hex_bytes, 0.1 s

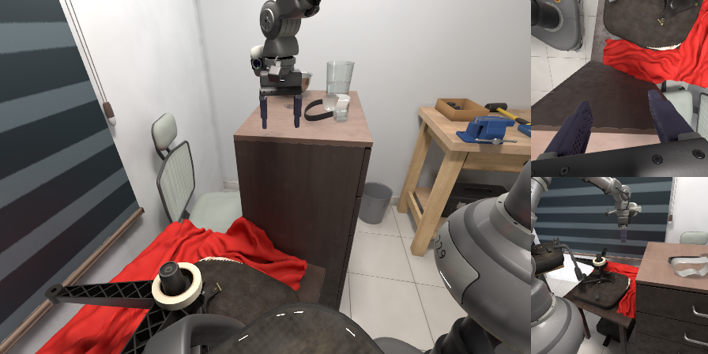R 30 222 622, 0 100 0, -100 0 -1, 72. Camera 1434, -2 53 85, 100 4 0

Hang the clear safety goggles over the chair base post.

72873A7BD8008008003D1
